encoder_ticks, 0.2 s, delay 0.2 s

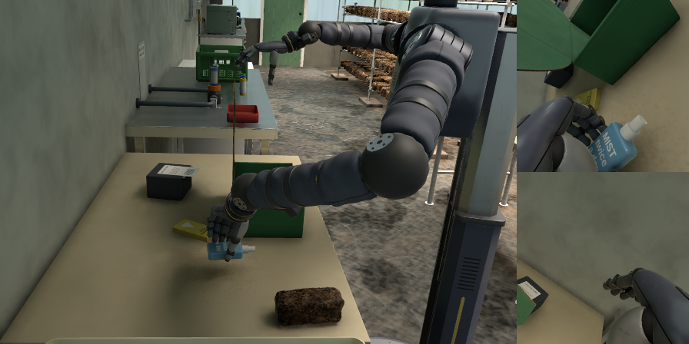R joints 49 83 -49 119 67 -33 26, 546 -316 1153, 38 19 -91, 86 29 42, 96, tips 15 -12 123, 21 106 124, 4 106 125, -13 107 122, -28 104 102. L joints 27 69 -60 103 89 -28 -59, 454 288 862, 24 4 -97, -35 94 -5, 43, tips 16 -16 124, 21 -74 126, 4 -74 125, -13 -73 122, -27 -70 109. Torso joints 796. Base. Camera 196 1180 1406, 20 -91 -36, -97 -23 4
2609,2998,1493,3398,2810,1672,2342,96,15,-12,123,21,106,124,4,106,125,-13,107,122,-28,104,102,2357,2830,1370,3219,3066,1724,1375,43,16,-16,124,21,-74,126,4,-74,125,-13,-73,122,-27,-70,109,796,0,0,2048

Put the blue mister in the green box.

2609,2998,1493,3397,2810,1673,2342,96,15,-12,123,21,106,124,4,106,125,-13,107,122,-28,104,102,2298,2909,1361,3414,2899,1775,1546,29,16,-31,123,21,-63,124,4,-69,124,-12,-71,121,-27,-70,109,796,0,0,2048
